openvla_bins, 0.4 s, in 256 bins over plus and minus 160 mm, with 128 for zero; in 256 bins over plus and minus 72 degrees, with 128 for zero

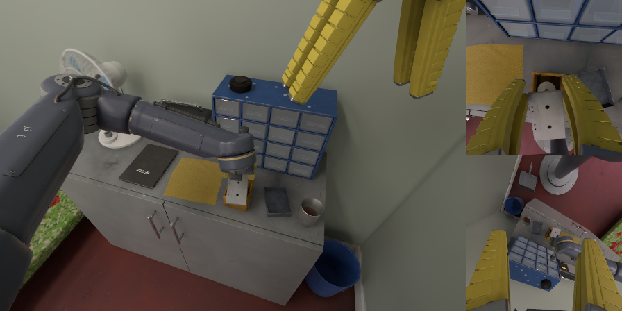R 138 -73 262, 0 71 71, -99 7 -7, 110. L 19 55 740, 6 27 96, 99 8 -8, 60. Camera 687, 0 -71 -71

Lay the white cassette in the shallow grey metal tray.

128 128 128 128 128 128 255 137 130 132 128 126 128 119
